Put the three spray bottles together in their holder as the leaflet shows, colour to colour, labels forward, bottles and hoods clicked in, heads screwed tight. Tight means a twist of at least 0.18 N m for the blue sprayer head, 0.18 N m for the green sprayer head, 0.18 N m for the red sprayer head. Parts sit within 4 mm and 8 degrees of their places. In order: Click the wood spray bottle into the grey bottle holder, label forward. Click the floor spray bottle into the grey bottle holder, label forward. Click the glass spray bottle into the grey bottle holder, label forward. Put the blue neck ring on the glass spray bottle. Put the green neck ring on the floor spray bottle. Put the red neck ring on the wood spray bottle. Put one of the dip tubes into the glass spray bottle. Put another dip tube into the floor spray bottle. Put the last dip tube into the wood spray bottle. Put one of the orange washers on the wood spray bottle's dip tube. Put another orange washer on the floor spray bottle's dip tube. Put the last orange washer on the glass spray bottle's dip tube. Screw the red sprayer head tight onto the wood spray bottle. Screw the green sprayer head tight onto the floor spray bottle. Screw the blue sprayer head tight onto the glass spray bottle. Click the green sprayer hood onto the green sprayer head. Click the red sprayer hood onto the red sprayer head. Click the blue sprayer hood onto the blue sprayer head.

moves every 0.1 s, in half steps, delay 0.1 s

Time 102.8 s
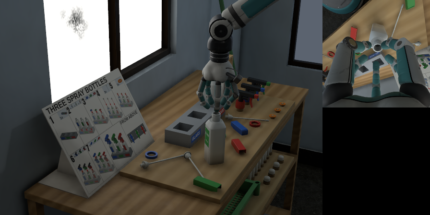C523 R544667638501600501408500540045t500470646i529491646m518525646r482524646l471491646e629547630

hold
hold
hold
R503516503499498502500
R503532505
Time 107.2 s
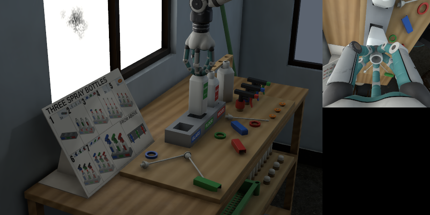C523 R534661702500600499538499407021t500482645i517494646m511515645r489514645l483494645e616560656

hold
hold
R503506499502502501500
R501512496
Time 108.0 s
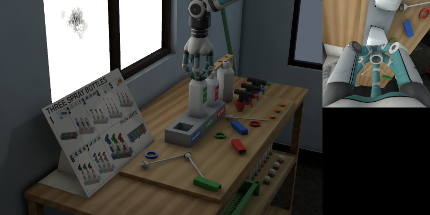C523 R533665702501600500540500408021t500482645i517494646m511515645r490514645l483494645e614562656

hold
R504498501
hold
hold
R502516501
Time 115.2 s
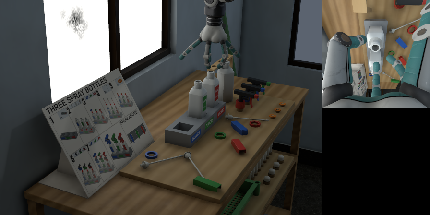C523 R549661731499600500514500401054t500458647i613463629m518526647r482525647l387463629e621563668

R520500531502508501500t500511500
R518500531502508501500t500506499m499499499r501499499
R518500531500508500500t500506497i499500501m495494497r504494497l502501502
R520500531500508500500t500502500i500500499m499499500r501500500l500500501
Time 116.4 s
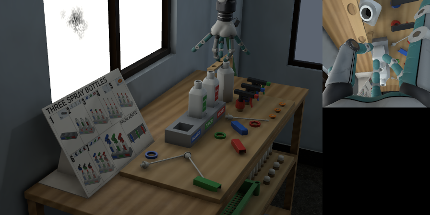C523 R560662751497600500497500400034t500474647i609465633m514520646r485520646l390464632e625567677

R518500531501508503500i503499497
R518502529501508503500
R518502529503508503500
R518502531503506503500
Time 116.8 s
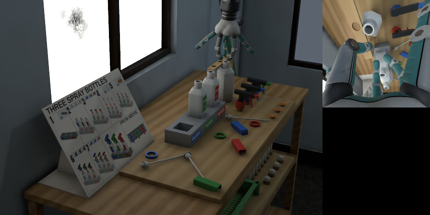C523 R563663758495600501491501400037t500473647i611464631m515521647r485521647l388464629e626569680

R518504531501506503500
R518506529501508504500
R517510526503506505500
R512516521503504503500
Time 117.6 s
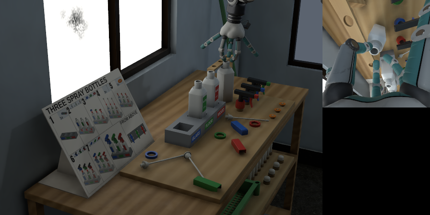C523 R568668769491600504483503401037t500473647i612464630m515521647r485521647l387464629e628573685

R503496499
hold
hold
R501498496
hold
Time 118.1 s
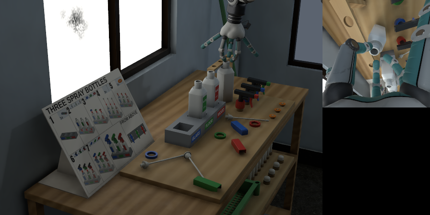C523 R569668769491599505483503401037t500473647i612464630m515521647r485521647l387464629e628573685

hold
R501502498
R499514497
R496528499
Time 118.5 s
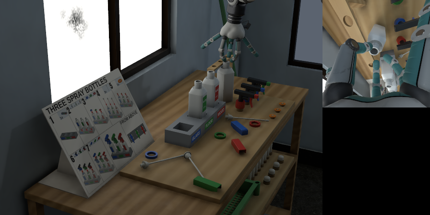C523 R568668768491599505483503401037t500473647i612464630m515521647r485521647l387464629e628573685

R496532499
R498528499499500502500
R501516498
hold
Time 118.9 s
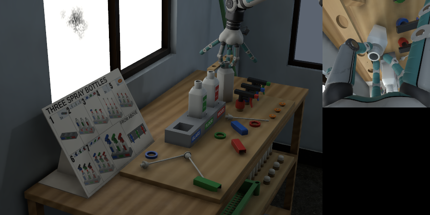C523 R567675768491599504483503401037t500473647i612464630m515521647r485521647l387464629e627576687

hold
Rt500503500i501500499m499498500r501499500
Rt500506500m497496500r503496500
Rt500509500m495493500r505493500
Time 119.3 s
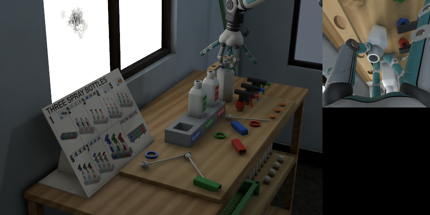C523 R567676768491599504483503401035t500475647i612464630m515520647r485521647l387464629e627576687

Rt500510500m493491500r506491500
Rt500504500m496495500
Rt500500499m496495500r500500499
Rt500511494i501500499m495494496r506492495l502500502
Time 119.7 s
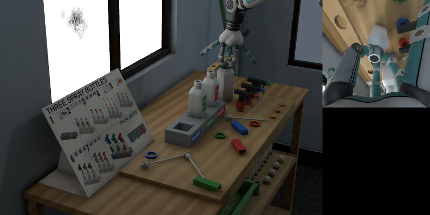C523 R567675768491599504483503401023t500480649i611464631m510514648r488517649l387464629e627576687

Rt500520489i498500502m492489492r510487491l506502505
Rt500521489i495502504m492489491r511486491
Rt500518490i493502506r510486491l506502505
Ri494502505r509485491l506502505
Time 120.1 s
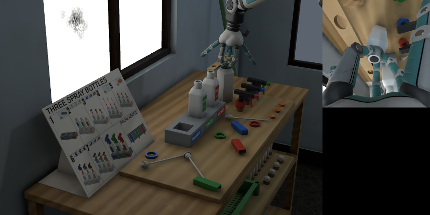C523 R567675768491599504483503401021t500482647i607465634m510513647r488517648l393465634e627576687

Ri494502505l506502505
Rl506502504
R503498497l506502504
R509492484l506502504
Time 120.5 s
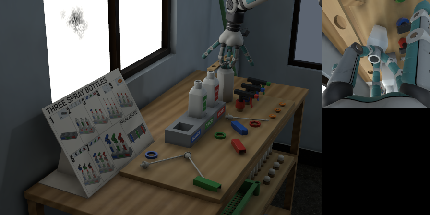C523 R567676768491599504483503401021t500482647i601467639m510513647r488517648l400467639e627576687

R518484470l506502504
R521480458
R522476455
R514452467
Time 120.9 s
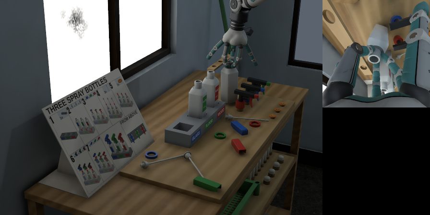C523 R571673761490599505483503401021t500482647i600468640m510513647r488517648l406469643e629570683

R507426483t500518490m491489492r510484490
R504410493t500520489m490488491r511482489
R503408490499504497500t500517491m492490493r510485491
R504422461494522494500
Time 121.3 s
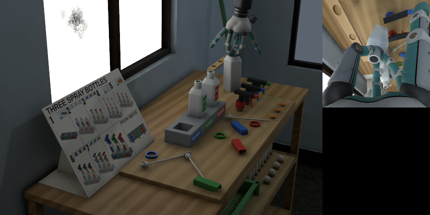C523 R573654758491599505482503402021t500482647i600468640m509513647r488517648l406470644e634560675

R500442425490544493500t500519489m491488491r511483489
R488468398490562491500t500521487m490487490r512482488
R473488383490572491500t500523486m489485489r513480487
R462500379492576491500
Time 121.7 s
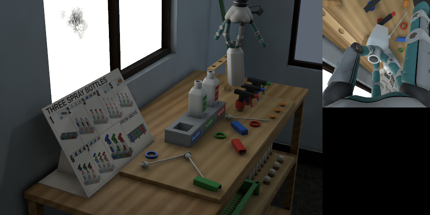C523 R571646740497600500448499415021t500482647i600468640m509513646r488517648l406470644e635554667

R456504378494578492500
R451508380496578492500
R446508383498576493500
R442510384498576493500
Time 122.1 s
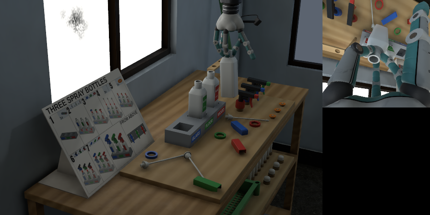C523 R560648714503600498409501458020t500482647i600468640m509513646r488517648l406470644e633550656

R439510387499576491500
R435512400500576492500
R430512415504578493500
R426514433508580494500
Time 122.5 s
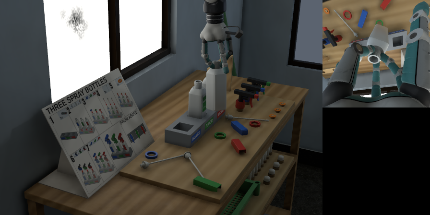C523 R546650690507600496402508515020t500482647i600468640m509513646r488517648l406470644e627551649

R424516449511582497500
R422518461513582500500
R420520467513584500500
R431526474512574502500
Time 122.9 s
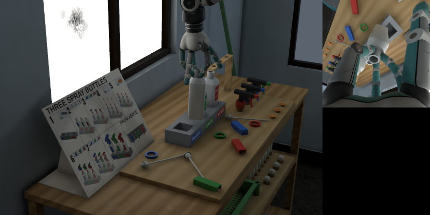C523 R528654679509600500430506571020t500482647i600468640m509513646r488517648l406470644e615558646

R451534483510552501500
R474528490506530502500
R492512498501514503500t499523486m490486490r513480486
R502500501t499521488m491488491r512481487
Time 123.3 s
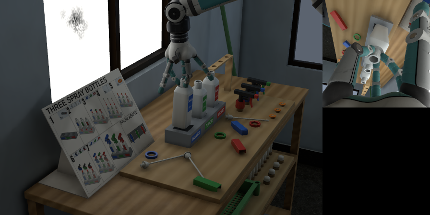C523 R518661675510599503458501591020t500482647i600468640m509513646r488517648l406470644e605566645

Rt499517491i499500501m493491494r510484490
Rt499517491
Rt499517491
Rt499517491
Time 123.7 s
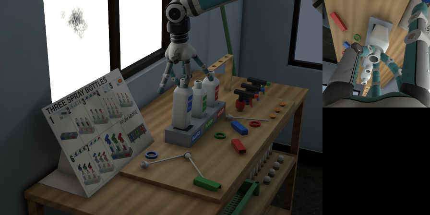C523 R518661675509600503459501591021t500482647i598468641m509513646r488516648l406470644e605566646

R503498503
Rt499517490
Rt499517490
Rt499517490
Rt499517491
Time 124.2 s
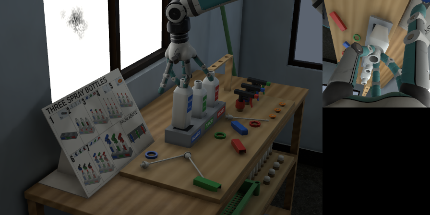C523 R518661676509600503459501591021t500482647i598468642m509513646r488516648l406470644e605566646

Rt499517491
R504500501500496494500t499517491
R504502501499494489500t499517491
Rt499517491
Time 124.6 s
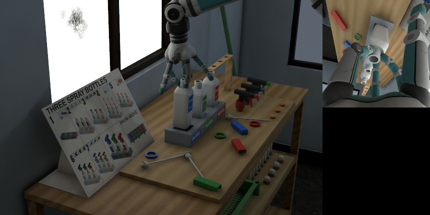C523 R518661676512599503457503590021t500482647i598468642m509513646r488516648l406470644e604567646

Rt499517491
R504496501501500498500t499517491
Rt499517491
R501498503500500500500t499517491
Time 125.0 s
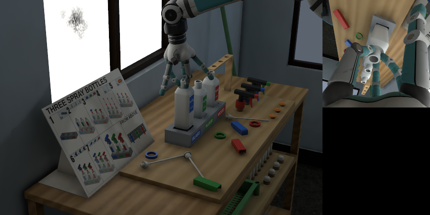C523 R518662676515599503457504590021t500481647i598468642m509513646r488516648l406470644e603569646

Rt498517491
R504498501t498517491
R504502501t498517491m494491495
R504512501t498517491
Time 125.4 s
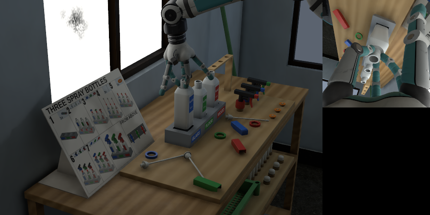C523 R518662676515599503457504590021t500481647i598468642m509513646r488516648l406470644e602569646

R502524501t498517490
R502532501t498517490m493491494
R502538501t498517490r511483489
R504538501t498517491
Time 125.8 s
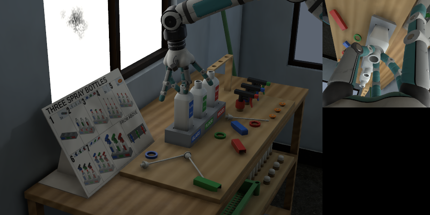C523 R518668676515599503457504590021t500482647i598468642m510513647r488517648l406470644e601571646

R504536501499500502500t498517491
R504532501t498517491
R504528501t498518490
R504528501t500521488m491487491r512484490
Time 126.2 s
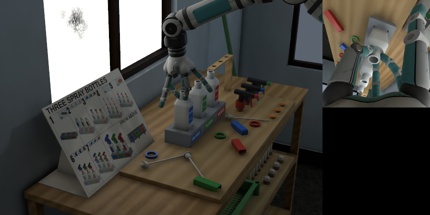C523 R518673676513599503457503590020t500481647i598468642m509512646r488516647l406470644e600573647

R504520501t500523486m490486490r513483488
R504508501t500524486m490485490r514482488
R504500501
Rm489486490
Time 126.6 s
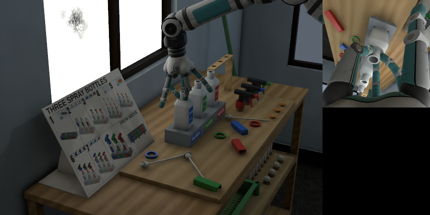C523 R518673676514599503457504590020t500482647i598468642m509512646r488516647l406470644e600573647

hold
hold
R504498501
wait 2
R502498501
hold
R504498501
hold
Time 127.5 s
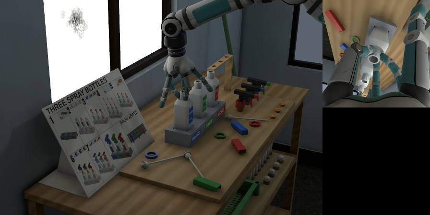C523 R518673676514599503457504590020t500482647i598468642m509512646r488517647l406470644e600573647

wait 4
Rt500523486m488485489r512481488
hold
Rt500516492m492490493r508487493
Rt500504498i501500500m498498498r502497498
Rt500499500m500501500r500501500
Rm500501500
Rm500501500r500501500
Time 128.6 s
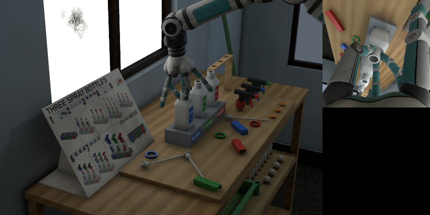C523 R518673676514599503457504590024t500479648i598468641m510514646r487518648l406470644e600573647

Rt500500499i499500501m500501499
Rt500497499m502503499r498503499
Rt500493499i506498496m506508500r496505499l492497495
Rt500493499i510497492r497504499l487496491
Rt500497500i508497494m504505501r499502500l487496490
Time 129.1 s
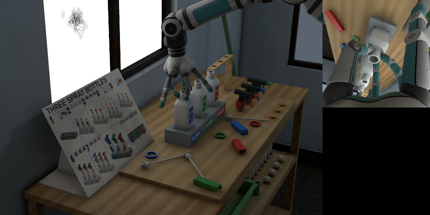C523 R518673676514599503457504590030t500476647i599468641m512517646r486520647l405469643e600573647

R503494499t500499500i506498495l489497491
R502482501t500497500i507498494m503504500r498503500l492497493
R501470503i504499496
R503466503m502503500l497499497
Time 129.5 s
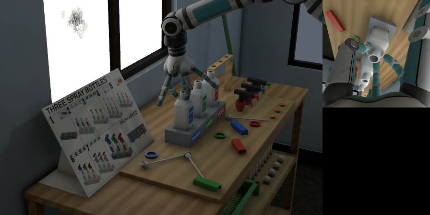C523 R518671676514599503457504590040t500472647i608465634m516522646r484523647l390465632e600572647

R504470501i504499496
Ri502499498
R502494501
hold
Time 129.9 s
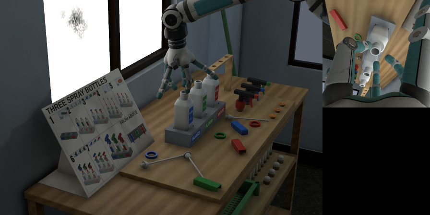C523 R518666676514599503457504590045t500470646i608465633m518525646r482525647l388464629e602570646

Ri505498495
Rt500498501i503499497m501501501r499501501
Rt500488504i499501501m507510504r493509504l505501505
Rt500468505i490504507m519526505r481525505l514504511
Rt500454502i482506511m528539501r472539501l522507515
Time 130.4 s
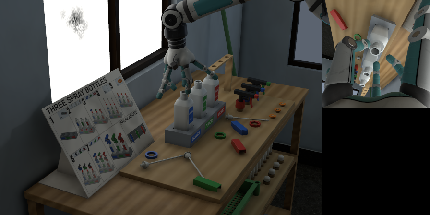C523 R518666676514599503457504590071t500456651i604466637m525535650r475535651l392465633e602570646

Rt500457497i482506510m527538496r472538496l522508513
Rt500471494i489503504
Rm509512496
hold
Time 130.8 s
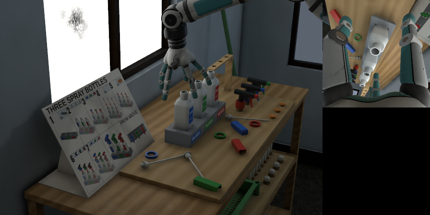C523 R518666676514599503457504590158t500413648i584473649m551570648r449570648l412472646e602570646

hold
hold
R496488492499498502500t500503501i499500500m499499500r501500500l502500501
R490480486499498504500t500508500i495502500m497496500r503497499l505501500
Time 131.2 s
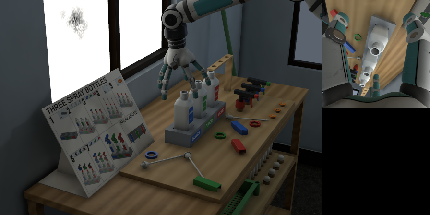C523 R518666676514599503457504590158t500410646i585472646m553573647r447572647l414472646e602570646

R486488479500496506500t500511500i492503500m496494500r505494500l508502500
R483502474500494506500t500511500i491503500m495492500r505492500l510503500
R482508471498494506500t500508500i491503500m494492500r505492500l510503500
R482510471498494506500t500506500i490503500m494492500r506492500l510503500
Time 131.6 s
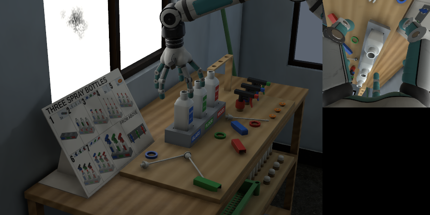C523 R514664671510599503453502588143t500423647i576475647m547565647r453565647l424475647e601570644

R483512474498494506500t500504500i490503500m494492500r506492500l510503500
R483514474498494506500t500504500i489503500m494491500r506492500l510504500
R483516474499494504500t500506500i489504500m494491500r506491500l511504500
R485518474499496504500t500507500i489504500m494491500r506491500l511504500
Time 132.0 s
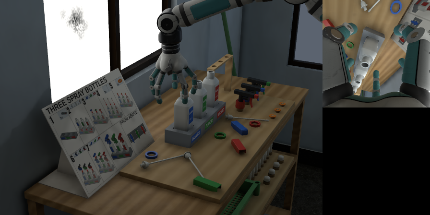C523 R509668664506600502449501586122t500429647i563479647m540554647r460555647l436479647e600571642

R487520475499496504500t500508500i489504500m493491500r506491500l511503500
R489520476499494504500t500508500i489503500m493491500r506491500l511503500
R488522477499492504500t500508500i489503500m493491500r507491500l511503500
R487524481499492502500t500508500i489504500m493491500r507491500l511504500
